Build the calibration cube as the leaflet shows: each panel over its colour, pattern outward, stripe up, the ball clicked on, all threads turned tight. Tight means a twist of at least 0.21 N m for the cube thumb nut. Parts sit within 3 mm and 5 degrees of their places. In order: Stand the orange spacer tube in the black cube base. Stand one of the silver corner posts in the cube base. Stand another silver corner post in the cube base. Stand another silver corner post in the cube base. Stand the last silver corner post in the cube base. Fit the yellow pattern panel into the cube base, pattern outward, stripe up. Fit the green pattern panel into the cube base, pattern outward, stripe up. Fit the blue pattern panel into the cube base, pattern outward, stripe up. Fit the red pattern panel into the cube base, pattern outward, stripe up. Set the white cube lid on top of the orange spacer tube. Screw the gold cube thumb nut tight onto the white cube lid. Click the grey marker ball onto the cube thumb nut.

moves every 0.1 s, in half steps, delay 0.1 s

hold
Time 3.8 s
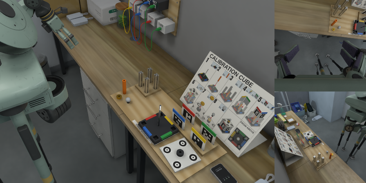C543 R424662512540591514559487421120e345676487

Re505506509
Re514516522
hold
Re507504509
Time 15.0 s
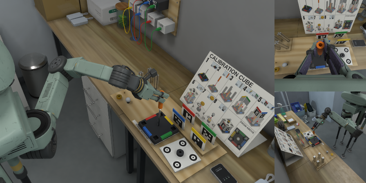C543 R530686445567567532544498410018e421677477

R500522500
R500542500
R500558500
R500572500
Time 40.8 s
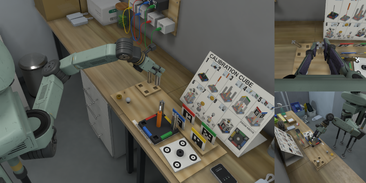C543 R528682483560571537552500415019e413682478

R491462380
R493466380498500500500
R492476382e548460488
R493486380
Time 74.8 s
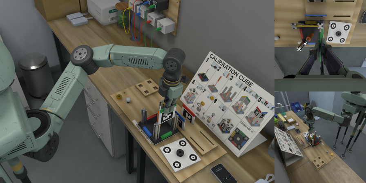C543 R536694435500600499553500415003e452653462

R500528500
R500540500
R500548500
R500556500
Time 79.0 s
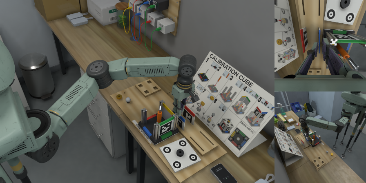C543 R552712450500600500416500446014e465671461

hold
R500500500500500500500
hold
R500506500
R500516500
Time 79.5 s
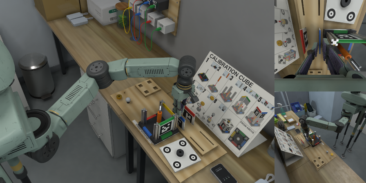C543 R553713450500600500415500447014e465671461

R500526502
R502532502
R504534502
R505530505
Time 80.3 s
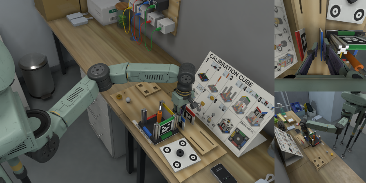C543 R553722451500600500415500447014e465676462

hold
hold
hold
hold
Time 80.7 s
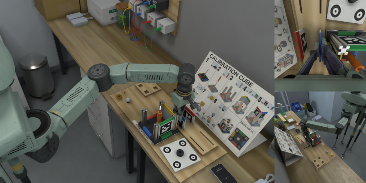C543 R554723451500600500415500447003e465676462

hold
R500496500
R500488500
R500474500
R500462500
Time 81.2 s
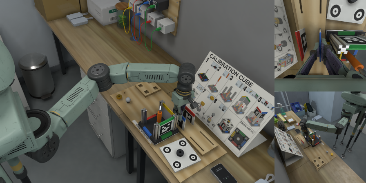C543 R553722451500600500415500447003e465675462

R500446500
R500428500
R498414498
R496408498
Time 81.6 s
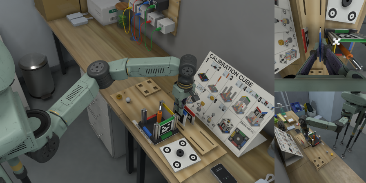C543 R553710451500600500416500447003e466669460

R490404497
R481400494
R461404487
R446418483
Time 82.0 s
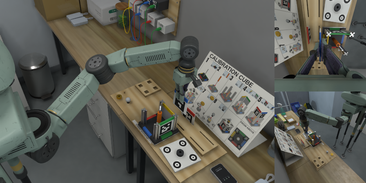C543 R551688450500600500415500447003e466659456

R428440477e449478522
R415468471500502502500
R413506473
R419536474e424508541
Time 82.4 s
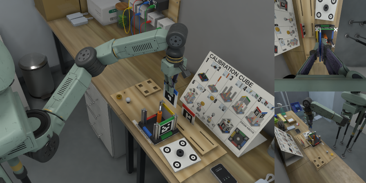C543 R536675445501600501415501447003e455653460

R432558480e429506534
R448564483e444514527
R469554490e467520520
R483538494
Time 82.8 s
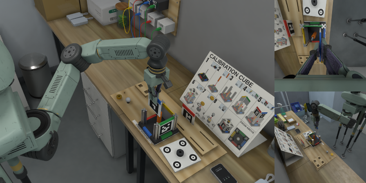C543 R521685440500600501415501447003e441654467

R492516497
R496506500
hold
hold
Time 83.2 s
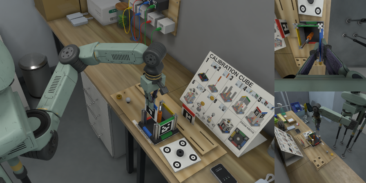C543 R519690439500600500415500447003e438657469

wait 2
R500502500
R500506500
R502508500498500500500
R502508500
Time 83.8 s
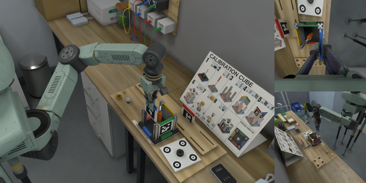C543 R519691439500600500415500447003e438657469

R500510500
R500510500
R500508500
R500506500
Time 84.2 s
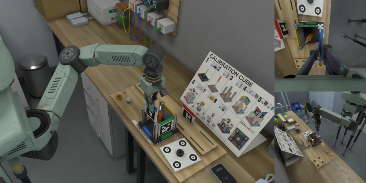C543 R519693439500600499415500447003e438658470

hold
hold
hold
R500506500
R500516500
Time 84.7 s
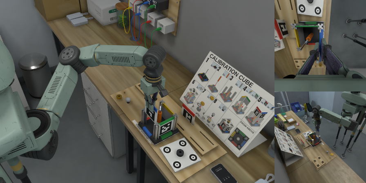C543 R519694439500600499415500447003e438659470

R500528500
R500538500
R500548500
R500556500
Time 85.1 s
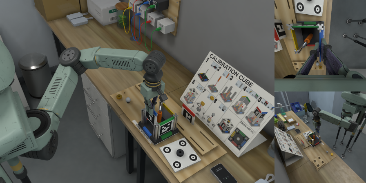C543 R519701439500600499415500447003e438661471

R500556500500502500500
R500546500
R500536500
R500526500
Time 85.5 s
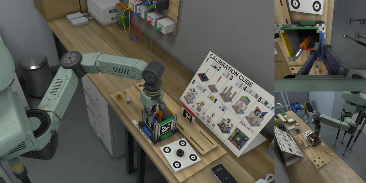C543 R519712439500600499415499448003e437667473

R500514500
R500508500
hold
R500502500
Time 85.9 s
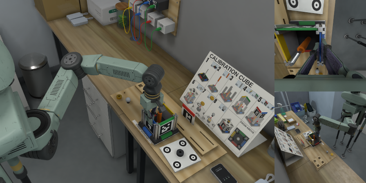C543 R519715439500600499415500448003e437669473

hold
hold
R500502500500500500510
R500502500500500500508
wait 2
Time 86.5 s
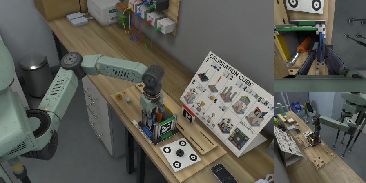C543 R519716439500600500415500448013e437669473

hold
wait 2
R500498500
hold
hold
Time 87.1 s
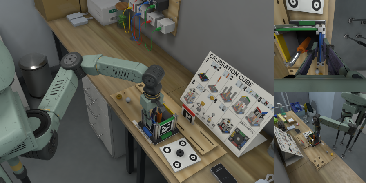C543 R519715439500600500415500448014e437669473

hold
R500494500
R500484500
R500468500
R500452500
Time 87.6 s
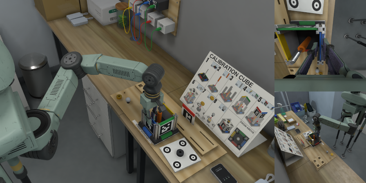C543 R519714439500600500415500448014e437668473

R500432500
R502422502
R511420505
R525424509500500500516
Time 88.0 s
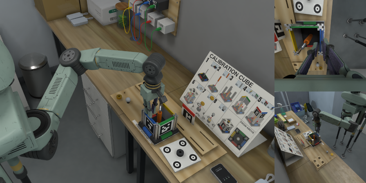C543 R519700439500600500415500448014e438661471

R546444518
R565466526
R582496534
R594520538502498500500
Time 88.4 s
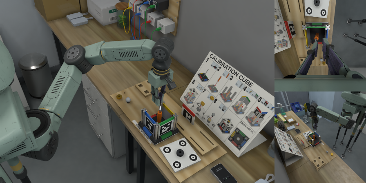C543 R528687443500600499415499448014e446656466

R596540538
R596554538
R590568537
R581572532
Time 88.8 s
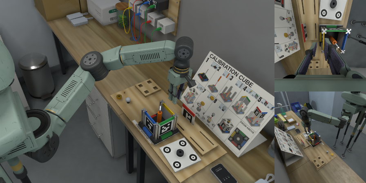C543 R549694451499600499415498447027e463659458

R567574528
R554566523
R536550517
R521532509
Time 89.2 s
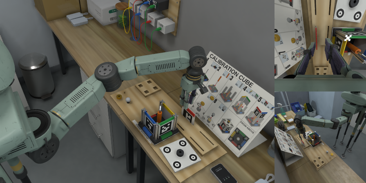C543 R563708458499600499415498447030e476667451

R511516505
hold
hold
hold
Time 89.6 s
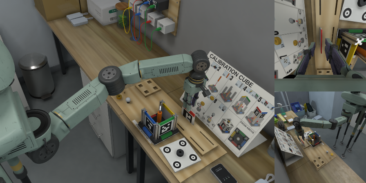C543 R566713459500600500415499447030e478669450

R500508500
R500516500
R500526500
R500534500
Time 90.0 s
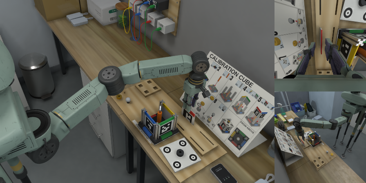C543 R566714459500600500415500447030e478670450

R500534500
R500530500500500500470
R500520500
R502510500
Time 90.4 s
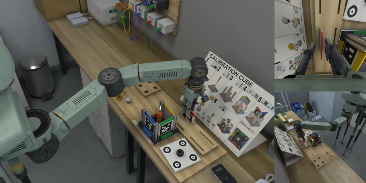C543 R566721459500600500415500447029e477673452

hold
hold
R500500500
hold
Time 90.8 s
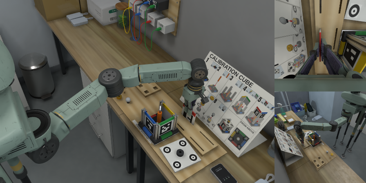C543 R566723459500600500415500447004e478674452

hold
R500496500
R500490500
R498476500500502498500
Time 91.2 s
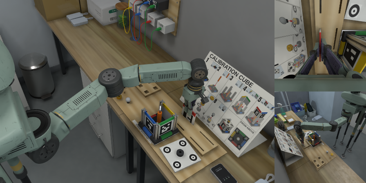C543 R566722459500600500415500447003e477674452

R494464499500506500500
R486446498500514500500
R478428497500522500500
R468410500500532500500
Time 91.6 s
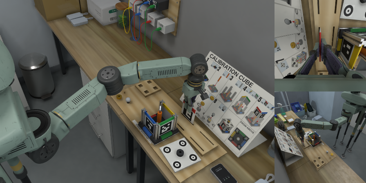C543 R565715459500600500412500452003e476670452

R460404499500540502500
R452408498500548502500
R448416496500554502500
R444428497500558502500
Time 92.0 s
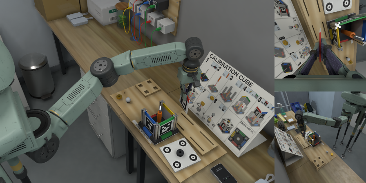C543 R557695458500600500402501480003e470660454

R440438497498562502500
R438444498498564500500
R436450498500564500500
R438468498500564502500
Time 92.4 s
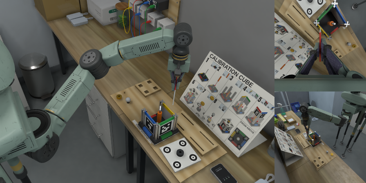C543 R544680457501600500403501525003e460654458

R440484497500564502500
R442506497500562502500e444500525
R444526497500558502500e440508529
R456544499498546502500e454522529
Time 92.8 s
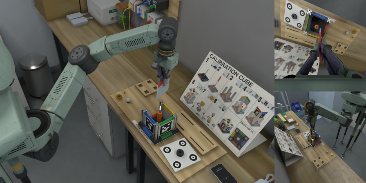C543 R530676456501600501426500567003e448653464

R470554500498534502500e461520523
R482550500498518502500e468504512
R492540499500508500500e481502508
R498526500500502500500
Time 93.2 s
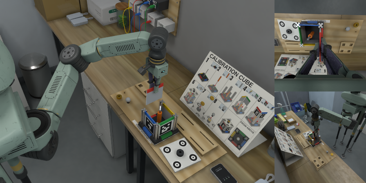C543 R523686456500600500446500584003e439656468

R500516500
hold
hold
hold
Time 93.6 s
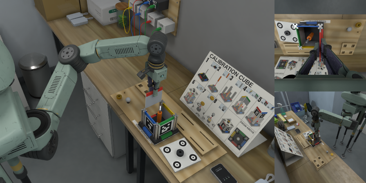C543 R523691456500600500447500585003e438657469

hold
R500502500
R500504500
R502506502
R502508502
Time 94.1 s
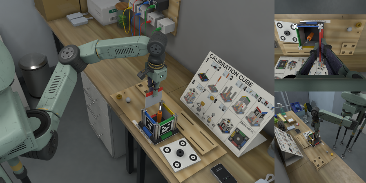C543 R523691456500600500447500585003e438657469

R502510500
R500510500
R500508500
R500506500
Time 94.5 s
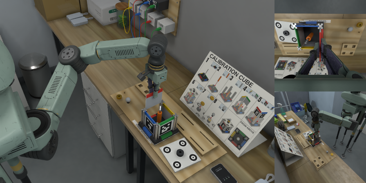C543 R523693456500600500447500585003e438658470

R500506500
hold
hold
hold
R500506500
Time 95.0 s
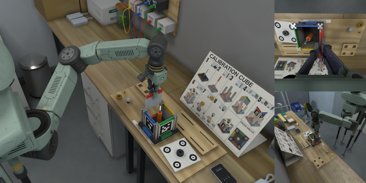C543 R523694456500600500447500585003e438659470

R500514500
R500528500
R500538500
R500548500
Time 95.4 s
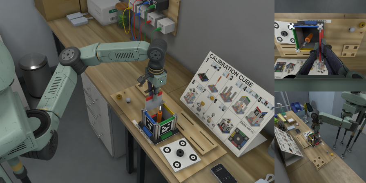C543 R523699456500600500447500585003e437660471

R500556500
R500556500
R500546500
R498538500
